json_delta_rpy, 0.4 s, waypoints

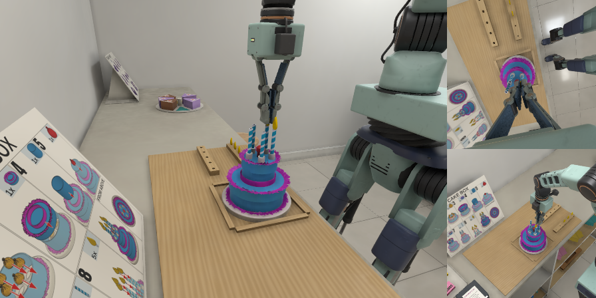R 439 11 223, 0 0 -100, -100 0 0, 3. Base. Camera 708 508 383, -29 -87 -40, -95 31 2

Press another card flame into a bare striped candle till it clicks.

{"arm": {"position": {"x": -2.3, "y": -0.6, "z": 1.0}, "grip": 0.00}}
